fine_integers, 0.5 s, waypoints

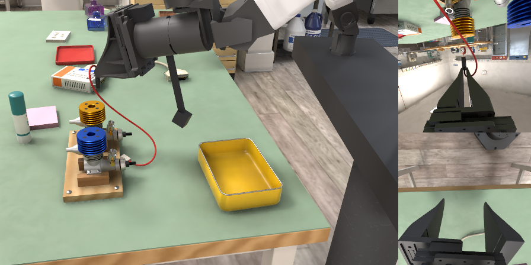R 397 -295 59, 0 4 -100, -6 100 4, 75. L 633 166 156, 90 -34 -27, 35 94 1, 7. Camera 505 824 435, -5 -86 -51, -100 3 4
39750,-29509,5905,-923,31340,686,7500,63267,16647,15618,3360,18166,-2423,655

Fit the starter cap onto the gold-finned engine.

39747,-29505,5906,-925,31340,685,7500,63269,16640,15818,3360,18165,-2423,0
